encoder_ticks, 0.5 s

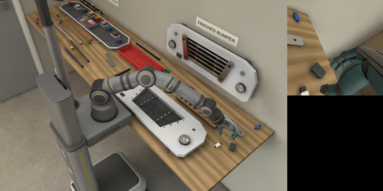R joints 39 57 -25 59 27 26 -6, 458 -515 98, 5 -6 -100, 51 -86 7, 40, tips 13 14 105, 20 66 105, 5 66 105. Torso joints 571. Base. Camera -357 -882 1162, 44 56 -70, 79 -62 0
2496,2700,1768,2723,2359,2348,1977,40,13,14,105,20,66,105,5,66,105,571,0,0,2048

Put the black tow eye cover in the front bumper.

2463,2748,1707,2661,2351,2364,2074,43,13,11,105,20,67,105,5,67,105,571,0,0,2048
